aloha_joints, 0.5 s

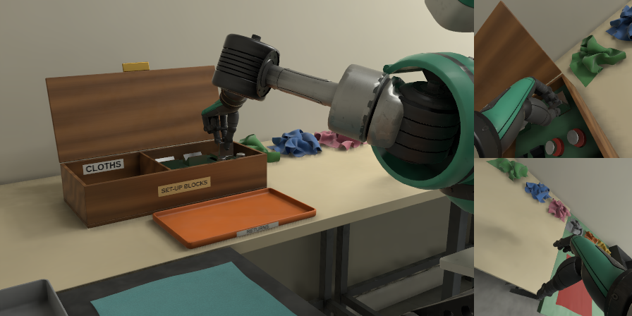R joints 33 120 -23 132 89 -42 39, 435 -347 135, 0 0 -100, 100 0 0, 96, tips 15 -12 123, 21 106 124, 4 106 125, -13 107 122, -28 104 102. L joints 118 33 -116 73 77 -48 51, 715 186 101, 8 0 -100, -100 -2 -8, 2, tips 15 -36 124, 24 -53 125, 7 -53 125, -10 -43 56, -22 -42 51. Torso joints 200. Base. Camera -450 814 434, 84 -48 -27, -50 -87 -1
[2.054, 0.581, -2.027, 1.276, 1.348, -0.841, 0.886, 0.02, 0.015, -0.036, 0.124, 0.024, -0.053, 0.125, 0.007, -0.053, 0.125, -0.010, -0.043, 0.056, -0.022, -0.042, 0.051, 0.580, 2.092, -0.409, 2.300, 1.555, -0.742, 0.689, 1.00, 0.015, -0.012, 0.123, 0.021, 0.106, 0.124, 0.004, 0.106, 0.125, -0.013, 0.107, 0.122, -0.028, 0.104, 0.102, 0.200, 0.000, 0.000, 0.000]

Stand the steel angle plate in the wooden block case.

[2.056, 0.586, -2.035, 1.294, 1.318, -0.836, 0.922, 0.00, 0.020, -0.074, 0.103, 0.019, -0.034, 0.115, 0.004, -0.030, 0.110, -0.010, -0.044, 0.056, -0.021, -0.041, 0.052, 0.581, 2.093, -0.411, 2.300, 1.555, -0.741, 0.689, 1.00, 0.015, -0.012, 0.123, 0.021, 0.106, 0.124, 0.004, 0.106, 0.125, -0.013, 0.107, 0.122, -0.028, 0.104, 0.102, 0.200, 0.000, 0.000, 0.000]
